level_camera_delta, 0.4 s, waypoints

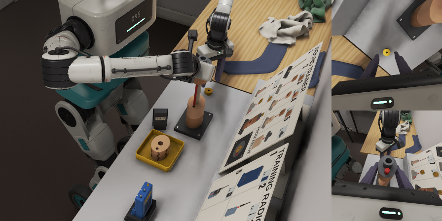R 154 821 985, 32 64 70, 91 0 -42, 57. L 217 1007 1145, 0 100 0, -88 0 -48, 55. Base. Camera 1071, 3 72 70, 100 -5 0

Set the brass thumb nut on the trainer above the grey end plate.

R500535500500500500490 L500548500500500500500 B500500500
